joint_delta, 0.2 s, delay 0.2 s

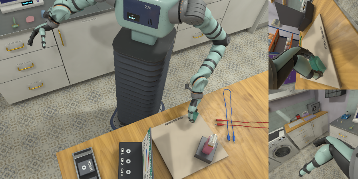R joints 17 56 3 140 134 159 -107, 403 -388 1259, 81 10 -58, -8 -96 -28, 81, tips 13 -10 103, 18 89 104, 3 90 105. L joints -32 38 -6 118 17 -53 24, 253 411 904, 5 37 -93, -99 15 0, 48, tips 13 -10 105, 17 -71 106, 4 -71 105. Torso joints 436. Base. Camera 986 329 2040, -55 -21 -81, -38 92 2

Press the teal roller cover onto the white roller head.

R501500499499500500500500 L507561568611640349542485t502472494i500519497m500512498 B500500500
